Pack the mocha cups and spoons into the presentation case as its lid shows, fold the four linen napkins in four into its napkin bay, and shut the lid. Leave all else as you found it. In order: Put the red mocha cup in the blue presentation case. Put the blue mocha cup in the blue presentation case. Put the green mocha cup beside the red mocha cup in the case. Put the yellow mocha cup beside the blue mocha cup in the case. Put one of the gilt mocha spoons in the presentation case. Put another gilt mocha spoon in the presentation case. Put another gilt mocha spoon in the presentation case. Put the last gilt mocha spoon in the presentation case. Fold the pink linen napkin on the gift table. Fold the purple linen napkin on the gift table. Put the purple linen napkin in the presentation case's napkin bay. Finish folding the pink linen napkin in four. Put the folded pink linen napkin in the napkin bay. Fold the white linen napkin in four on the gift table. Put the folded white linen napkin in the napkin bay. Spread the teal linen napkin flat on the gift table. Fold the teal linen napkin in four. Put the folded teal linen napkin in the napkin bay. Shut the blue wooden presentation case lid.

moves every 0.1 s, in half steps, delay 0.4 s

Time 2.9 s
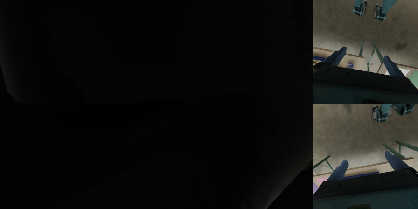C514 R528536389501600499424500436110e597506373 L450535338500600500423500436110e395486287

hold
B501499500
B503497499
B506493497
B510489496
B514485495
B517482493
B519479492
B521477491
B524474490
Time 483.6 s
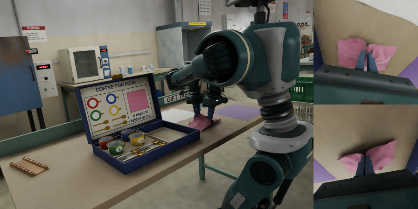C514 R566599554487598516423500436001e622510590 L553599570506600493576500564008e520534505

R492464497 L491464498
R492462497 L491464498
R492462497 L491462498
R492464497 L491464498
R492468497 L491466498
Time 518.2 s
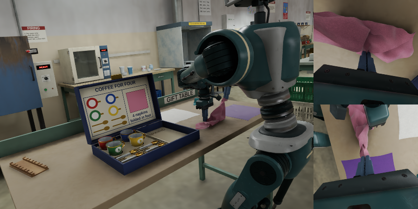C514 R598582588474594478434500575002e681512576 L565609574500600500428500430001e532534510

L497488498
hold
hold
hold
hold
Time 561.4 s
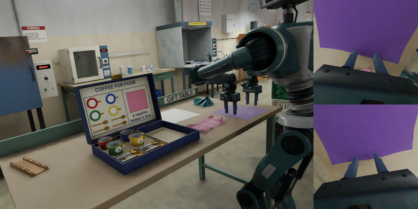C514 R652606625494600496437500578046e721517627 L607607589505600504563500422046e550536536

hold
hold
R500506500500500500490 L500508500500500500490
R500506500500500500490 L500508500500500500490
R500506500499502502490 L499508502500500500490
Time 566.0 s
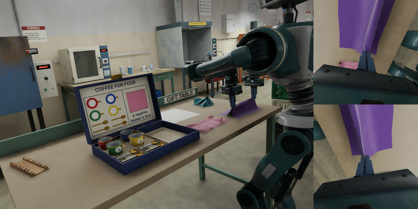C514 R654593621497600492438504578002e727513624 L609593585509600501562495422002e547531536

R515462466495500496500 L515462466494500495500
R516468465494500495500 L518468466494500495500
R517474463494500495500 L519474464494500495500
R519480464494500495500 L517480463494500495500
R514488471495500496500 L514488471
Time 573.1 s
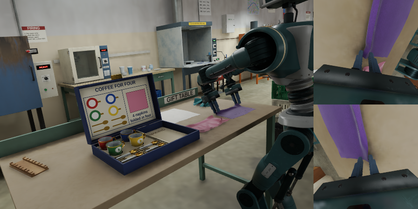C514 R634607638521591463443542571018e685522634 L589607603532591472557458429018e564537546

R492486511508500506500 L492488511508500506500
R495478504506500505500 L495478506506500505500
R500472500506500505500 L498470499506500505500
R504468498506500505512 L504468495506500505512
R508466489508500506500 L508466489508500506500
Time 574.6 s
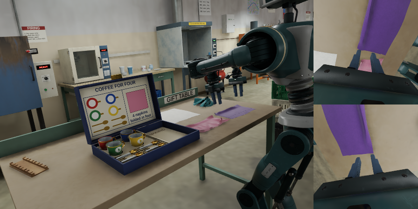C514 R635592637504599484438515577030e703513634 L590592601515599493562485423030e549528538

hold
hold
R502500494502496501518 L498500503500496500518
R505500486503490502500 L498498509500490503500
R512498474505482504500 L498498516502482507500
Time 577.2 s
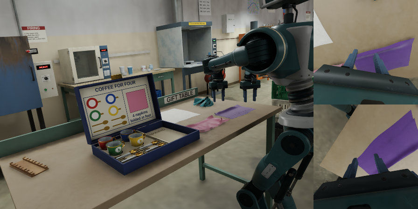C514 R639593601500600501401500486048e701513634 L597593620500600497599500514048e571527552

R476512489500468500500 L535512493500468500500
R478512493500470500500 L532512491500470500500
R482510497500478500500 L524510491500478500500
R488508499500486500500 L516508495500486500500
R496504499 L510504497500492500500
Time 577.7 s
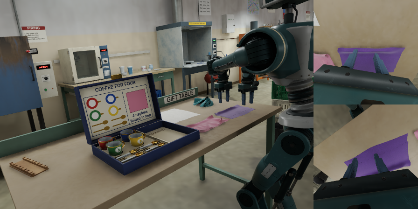C514 R633596596499600502410500457048e692514635 L606596621502600497590500543048e576529554

hold
hold
hold
R498504499 L498506499500502500500
R496510499e490500500 L497512498
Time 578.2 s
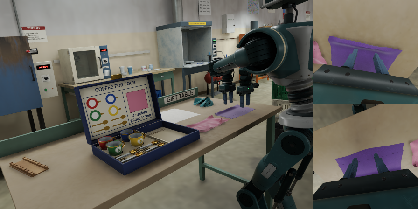C514 R630598595499600502419500442048e686515635 L612598619502600497581500559048e578530554

R494522498500502500500e487506500 L497520498500502500500
R492528497500504500500 L497526498500504500500
R494530495500504500500 L498530496500504500500
R492530497500504500500 L498528496500504500500
R494526498 L497524498
R498522499 L498520499
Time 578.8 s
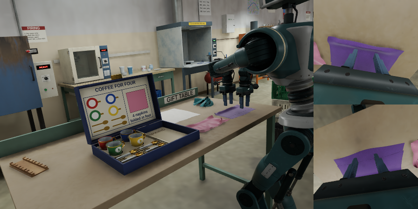C514 R629601595499600502418500442048e685516635 L612601618502600497581500558048e578532554

R500518500 L500518500
R500516500 L500516500
R500512500 L500512500
R500508500 L500508500
hold
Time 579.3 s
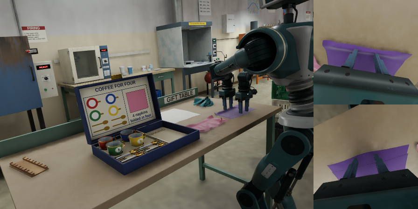C514 R627608594499600501417500444048e681520635 L611607618502600497583500556048e579535553

L500504500
hold
hold
R502506501500500500490 L500504500498500499490
R502506501500500500490 L500504500498500499490
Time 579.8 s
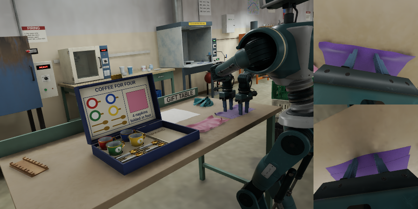C514 R627610594499600501417500444048e681521634 L611610618502600497583500556048e580536553

R502506501500500500490 L500504500499500502490
R502506501500500500490 L498504499499500502490
R502506501500500500490 L498504499500500500490
R503506500500500500492
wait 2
R502506501501500498490 L497504500497500500490
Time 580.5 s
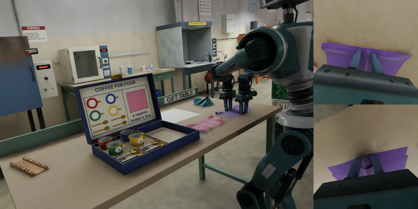C514 R627610594499600501417500444029e681521635 L612610618502600497583500555028e581536553

R502506501501500498490 L497504500497500500490
R502506501500500500494 L498504499500498500493
R502506501500500500494 L498504499500498500493
L497504500500500500495
hold
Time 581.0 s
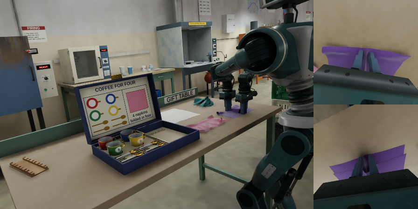C514 R627610594499600502417500444012e681521634 L612610618502600497583500555014e580536553

hold
hold
hold
hold
hold
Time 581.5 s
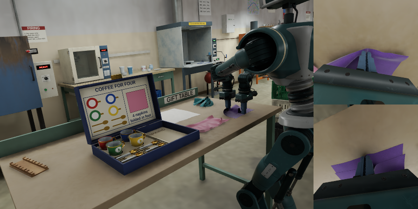C514 R627610594499600502417500444003e681521634 L612610618503600497583499555003e580536553

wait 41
R500504500 L498502499
R500500500 L498498499
R500492500 L497490500
R502486501 L499484502
R502484501 L500484500
R501490498 L501490498
L500496500
R498498499
L500500500
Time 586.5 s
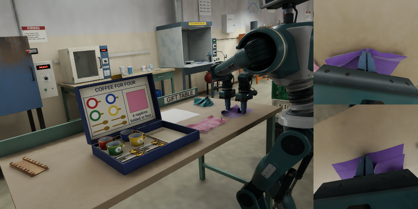C514 R627608594499600502417500444002e682521635 L611608618502600497583500556002e579535553

hold
hold
hold
R500494500 L500494500
R500486500 L500486500
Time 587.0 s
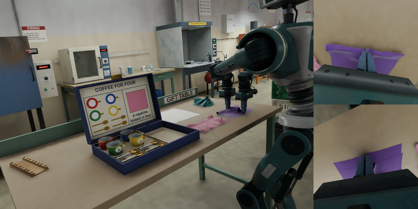C514 R627607594499600502417500444002e682520635 L611607618502600497583500556002e579534553

R502474501 L500472500500498500500
R502464501 L498464499
R502458501500498500500 L498458499500498500500
R500456500 L498456499
R500454500498498499500 L500454500500498500500
R500454500498498499500e504470501 L500454500
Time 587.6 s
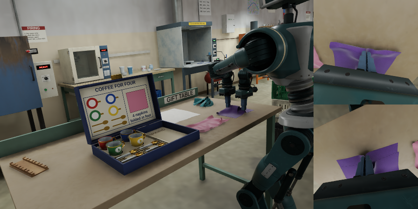C514 R628603594499600502417500444002e683518635 L611602618502600497583500556002e577533553

R499456502500496500500e504468501 L497454500500496500500e495486504
R497456500 L494454498e489480502
R494456501500496500500 L491456498500496500500
R494456501 L491456498500496500500
R494454501500496500500 L491456498498496499500
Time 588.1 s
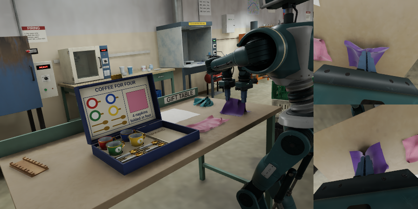C514 R628591594499600501418500443002e685511635 L611590618502600497582500557002e574527554

R494456501500496500500 L491456498498496499500
R493458502500496500500 L490456500500496500500
R494460501500496500500 L491460498
R494470501 L494470501500498500500
R497482500 L497482500
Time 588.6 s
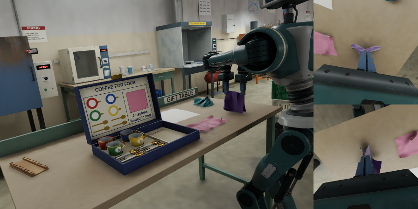C514 R626579594498600502420500440002e687505635 L609579617503600497580500560002e570522553

R497492500 L497492500
R500498500
R500500500
hold
hold
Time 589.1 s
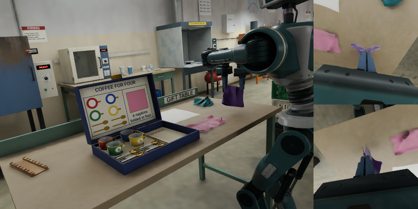C514 R625571595498600502422500438002e687501635 L607571617503600497578500562002e569517553

hold
hold
hold
hold
hold
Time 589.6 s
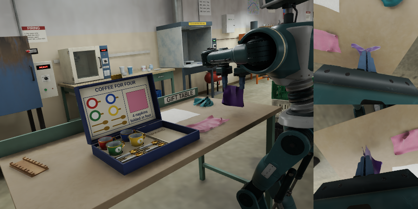C514 R625571595498600502422500438002e687500635 L607571617503600497578500562002e569517553

B500501500
B500504500
B500508500
B500512500
B500516500
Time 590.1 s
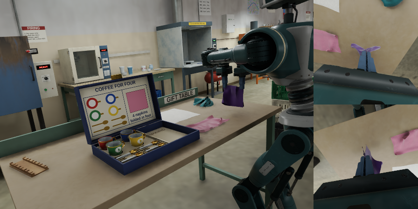C514 R625571595498600502422500438002e687500635 L607571617503600497578500562002e569517553

B500519500
B500523500
B500526500
B500529500
B500531500
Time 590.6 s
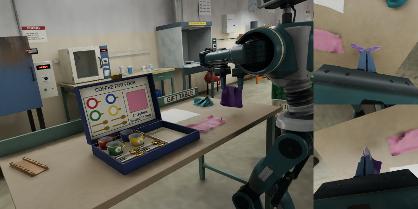C514 R621571591498600502422500438002e684500632 L603571614503600497578500562002e565517550

B501534500
B501536500
B500537500
B500538500
B500539500
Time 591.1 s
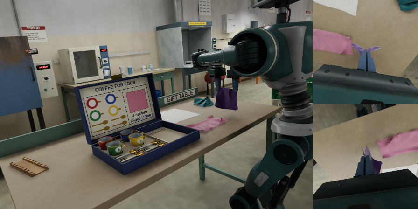C514 R609571581498600502422500438002e673500622 L591571604503600497578500562002e555517541

B500540500
B500540500
B500539500
B501538500
B501537500
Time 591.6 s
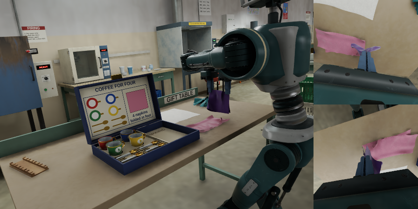C514 R594571568498600502422500438002e658500609 L576571591503600497578500562002e539517528

B500536500
B500533500
B500531500
B500528500
B500526500
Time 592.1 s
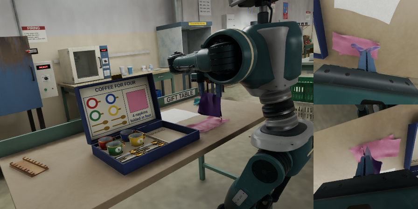C514 R578571555498600502422500438002e642500596 L560571577503600497578500562002e524517514

B500523500
B500519500
B500515500
B500511500
B500508500
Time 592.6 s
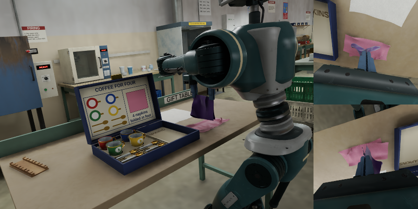C514 R567571545498600502422500438002e630500585 L549571567503600497578500562002e512517504

hold
hold
hold
hold
hold
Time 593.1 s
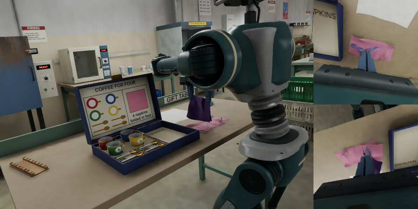C514 R562571540498600502422500438002e624500580 L544571563503600497578500562002e506517499

hold
hold
hold
hold
hold
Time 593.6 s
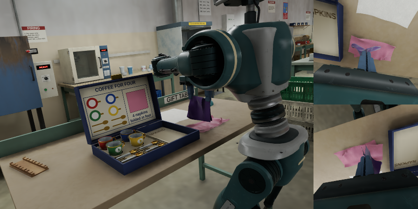C514 R562571540498600502422500438002e624500580 L544571563503600497578500562002e506517499

hold
hold
hold
hold
hold
